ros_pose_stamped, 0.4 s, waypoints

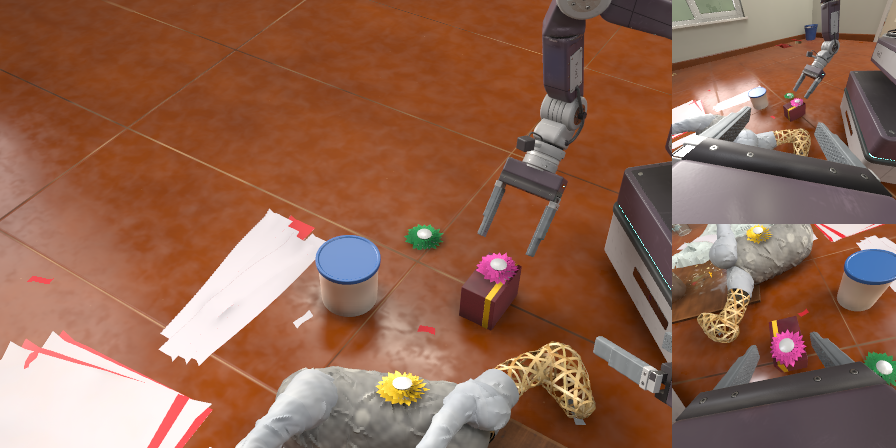R 440 -151 142, 50 50 -70, 71 -71 0, 88. L 411 270 342, 26 -89 -38, -94 -14 -31, 110. Camera 905 930 1287, -10 -72 -69, -98 17 -4
right_pose: {position: {x: 0.4396, y: -0.1513, z: 0.1425}, orientation: {x: -0.853, y: -0.352, z: -0.356, w: 0.149}}
right_gripper: {position: 0.0880}
left_pose: {position: {x: 0.4111, y: 0.2700, z: 0.3421}, orientation: {x: 0.568, y: -0.607, z: 0.495, w: 0.252}}
left_gripper: {position: 0.1100}

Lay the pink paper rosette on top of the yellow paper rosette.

right_pose: {position: {x: 0.4356, y: -0.1561, z: 0.1386}, orientation: {x: -0.854, y: -0.352, z: -0.354, w: 0.148}}
left_pose: {position: {x: 0.4111, y: 0.2704, z: 0.3424}, orientation: {x: 0.568, y: -0.608, z: 0.495, w: 0.251}}
